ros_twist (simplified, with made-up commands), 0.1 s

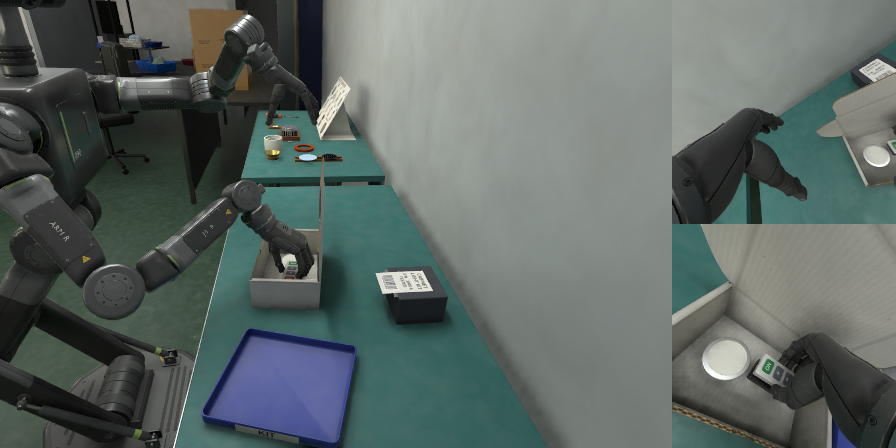R 532 -186 55, 0 0 -100, 98 -22 0, 32, tips 15 23 124, 20 70 125, 4 70 125, -13 70 122, -28 66 110. L 563 37 360, 0 0 -100, -100 0 0, 96, tips 15 12 123, 21 -106 124, 4 -106 125, -13 -107 122, -28 -104 102. Base. Camera 464 -977 616, 19 86 -48, 98 -20 3

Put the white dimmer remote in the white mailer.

right_twist: {linear: {x: 0.010, y: 0.001, z: -0.027}, angular: {x: 0.00, y: 0.00, z: 0.00}}
right_gripper: {position: 0.017}
right_thumb: {thumb_x: 0.000, thumb_y: 0.000, thumb_z: 0.000}
right_index: {index_x: 0.000, index_y: 0.000, index_z: 0.000}
right_middle: {middle_x: 0.000, middle_y: 0.000, middle_z: 0.000}
right_ring: {ring_x: 0.000, ring_y: 0.000, ring_z: 0.000}
right_little: {little_x: 0.000, little_y: 0.000, little_z: 0.000}
left_twist: {linear: {x: 0.000, y: 0.000, z: 0.000}, angular: {x: 0.00, y: 0.00, z: 0.00}}
left_gripper: {position: 0.096}
left_thumb: {thumb_x: 0.000, thumb_y: 0.000, thumb_z: 0.000}
left_index: {index_x: 0.000, index_y: 0.000, index_z: 0.000}
left_middle: {middle_x: 0.000, middle_y: 0.000, middle_z: 0.000}
left_ring: {ring_x: 0.000, ring_y: 0.000, ring_z: 0.000}
left_little: {little_x: 0.000, little_y: 0.000, little_z: 0.000}
cmd_vel: {linear: {x: 0.000, y: 0.000}, angular: {z: 0.00}}
